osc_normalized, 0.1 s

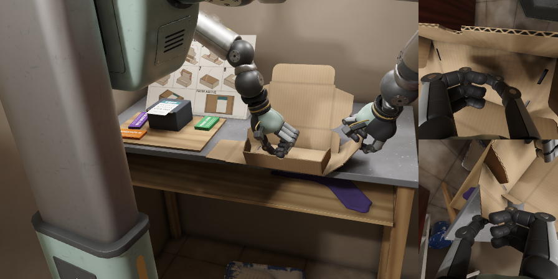R 440 -390 89, 42 34 -84, 46 72 52, 0, tips 0 -1 146, 23 11 109, 0 11 108, -23 11 108. L 438 -169 17, 13 -32 -94, -8 94 -33, 0, tips 0 -1 143, 23 -11 108, 0 -12 108, -23 -11 108. Base. Camera -510 -555 594, 75 49 -45, 51 -86 -9

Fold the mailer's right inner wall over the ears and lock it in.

[0.018, 0.085, 0.059, -0.017, 0.021, 0.093, 1.00, 0.000, 0.000, 0.000, 0.000, 0.000, 0.000, 0.000, 0.000, 0.000, 0.000, 0.000, 0.000, 0.000, 0.000, 0.000, 0.000, 0.000, 0.000, 0.67, 0.000, 0.000, 0.000, 0.000, 0.000, 0.000, 0.000, 0.000, 0.000, 0.000, 0.000, 0.000, 0.000, 0.000, 0.000]
